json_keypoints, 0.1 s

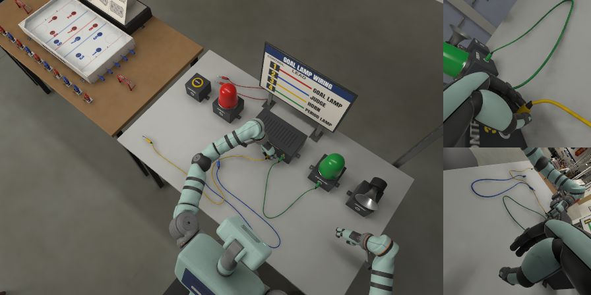R 519 -298 142, 4 1 -100, 0 100 1, 28, tips 13 19 104, 18 60 105, 4 60 106. L 657 177 49, 5 -1 -100, -1 100 -1, 9, tips 14 -30 104, 18 -51 104, 3 -52 105. Base. Camera 67 -72 1526, 30 28 -91, 64 -77 -3
{"right": {"points": [514.2, -299.1, 261.6, 519.5, -322.1, 141.5, 519.3, -273.9, 141.9], "thumb": [12.7, 18.9, 104.1], "index": [17.7, 59.5, 105.3], "middle": [3.9, 60.0, 105.6]}, "left": {"points": [650.7, 177.7, 169.0, 657.1, 191.6, 49.1, 657.3, 162.2, 49.3], "thumb": [13.8, -29.5, 103.5], "index": [17.7, -51.3, 104.4], "middle": [3.3, -51.7, 104.6]}, "base": [0.0, 0.0, 0.000]}

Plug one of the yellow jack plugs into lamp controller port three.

{"right": {"points": [514.1, -298.8, 261.6, 519.4, -322.1, 141.6, 519.2, -273.7, 141.9], "thumb": [12.6, 18.9, 104.1], "index": [17.7, 58.8, 105.3], "middle": [4.3, 60.0, 105.5]}, "left": {"points": [651.0, 177.4, 168.7, 657.5, 186.8, 48.8, 657.7, 166.6, 48.9], "thumb": [15.0, -39.6, 100.3], "index": [17.3, -44.6, 101.8], "middle": [3.6, -48.8, 103.1]}, "base": [-0.1, -0.2, 0.000]}
